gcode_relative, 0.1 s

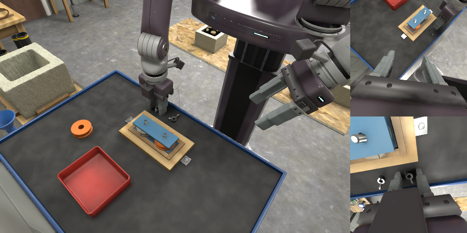R 428 -96 17, -1 -1 -100, 0 -100 1, 36. L 410 196 194, 36 -50 -79, -82 -58 -1, 65. Base. Camera 773 251 532, -51 -41 -75, -64 77 2

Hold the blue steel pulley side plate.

T1 G91 G1 X0.0 Y0.2 Z1.1
